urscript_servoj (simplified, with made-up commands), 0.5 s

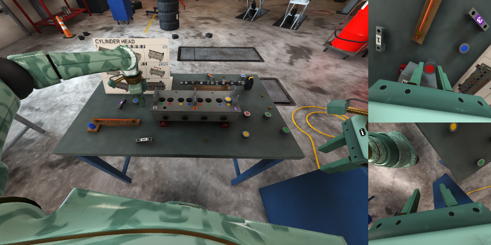R joints 90 86 -73 139 140 -121 26, 301 -338 220, -1 0 -100, 94 -35 -1, 51. L joints 95 44 -102 83 118 -92 -2, 543 281 104, 1 0 -100, 93 37 1, 32. Torso joints 353. Base. Camera 133 11 531, 59 9 -80, 15 -99 0
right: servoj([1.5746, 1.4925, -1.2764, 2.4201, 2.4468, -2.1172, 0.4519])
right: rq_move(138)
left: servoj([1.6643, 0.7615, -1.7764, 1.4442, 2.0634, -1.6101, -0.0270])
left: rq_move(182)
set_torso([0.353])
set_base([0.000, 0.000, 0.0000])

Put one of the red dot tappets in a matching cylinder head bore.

right: servoj([1.5728, 1.4920, -1.2772, 2.4173, 2.4436, -2.1151, 0.4482])
left: servoj([1.8310, 0.6098, -1.7346, 1.3779, 2.2859, -1.8350, 0.0273])
left: rq_move(205)
